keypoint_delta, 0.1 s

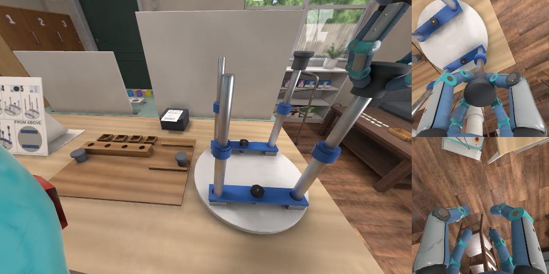R 454 -12 -156, 1 100 1, 92 -1 38, 46, tips 0 -30 123, 29 0 123, 0 29 123, -29 0 123. L 232 45 199, 0 100 0, 98 0 19, 29, tips 0 21 122, 21 0 122, 0 -21 122, -21 0 122. Base. Head 38 36. Camera 1168, 0 59 81, 100 0 0

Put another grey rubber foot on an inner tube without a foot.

R500500500496500498504500501t500500500i501500500m500501500r500500500 L500500500485500497516500503t500493497i488502495m500510496r512502495
